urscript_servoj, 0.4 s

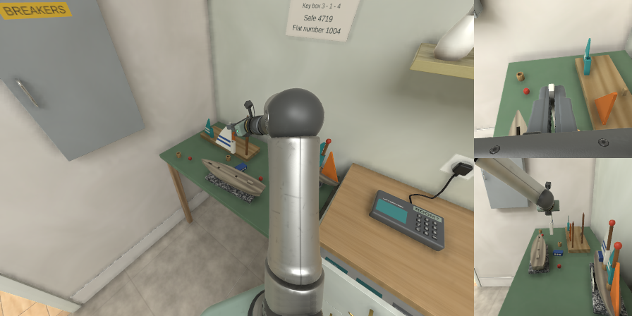R joints 15 30 -6 99 97 46 58, 714 -80 1079, 80 44 -40, 49 -87 0, 4. Torso joints 506. Head -19 41. Camera 12 123 1525, 71 -24 -66, -32 -95 0
servoj([0.2683, 0.5260, -0.1024, 1.7261, 1.6920, 0.8037, 1.0123])
rq_move(246)
set_torso([0.506])
set_head([-0.3246, 0.7202])

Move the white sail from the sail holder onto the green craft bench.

servoj([0.3585, 0.3932, -0.1571, 1.9274, 1.7715, 0.8051, 0.9265])
rq_move(255)
set_head([-0.3263, 0.7204])
